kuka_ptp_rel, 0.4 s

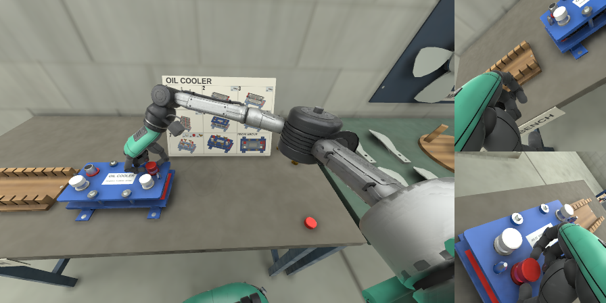R joints 89 11 -81 71 108 -70 -53, 484 114 939, 0 0 -100, -30 95 0, 23, tips 16 17 107, 18 65 107, 7 45 64, -10 43 57, -21 42 52. L joints -22 38 65 130 76 -96 -15, 301 463 979, 0 0 -100, -99 17 0, 27, tips 16 -18 107, 16 -76 108, 7 -43 74, -10 -40 66, -22 -39 60. Torso joints 241. Base. Head -15 36. Camera 140 -23 1297, 70 -21 -68, -26 -97 3

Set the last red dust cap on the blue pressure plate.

R: GRIP(28.3)
R: SET_thumb({thumb_x 1.8, thumb_y 3.2, thumb_z -0.9})
R: SET_index({index_x -1.0, index_y 6.8, index_z -0.3})
R: SET_middle({middle_x 0.0, middle_y -1.4, middle_z 7.0})
R: SET_ring({ring_x 0.1, ring_y -0.1, ring_z 4.3})
R: SET_little({little_x 0.8, little_y -2.7, little_z 5.1})
L: GRIP(27.6)
